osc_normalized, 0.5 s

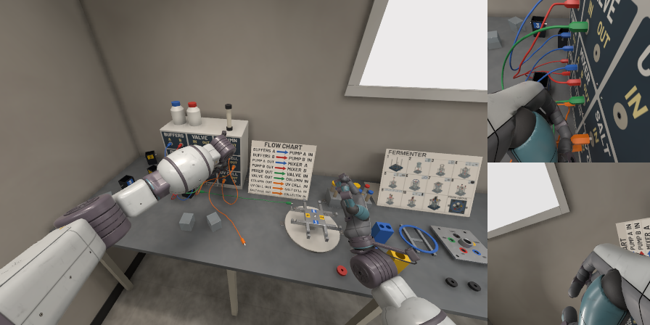R 524 -315 1194, 27 55 79, 92 -38 -6, 6, tips 24 39 133, 26 78 135, 8 54 93. L 901 62 957, 45 -38 -81, -10 -92 38, 0, tips 23 -49 133, 28 -65 136, 9 -54 84. Base. Camera 150 -5 1536, 82 -6 -58, -7 -100 0

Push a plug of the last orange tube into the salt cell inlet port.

[-0.026, 0.005, 0.028, -0.001, -0.011, 0.000, 0.89, 0.000, 0.000, 0.000, 0.000, 0.000, 0.000, 0.000, 0.000, 0.000, 0.081, -0.024, -0.005, 0.000, 0.000, 0.000, 0.99, 0.004, -0.013, -0.011, 0.005, 0.011, -0.010, 0.000, -0.007, -0.011, -0.002, 0.001, 0.001]
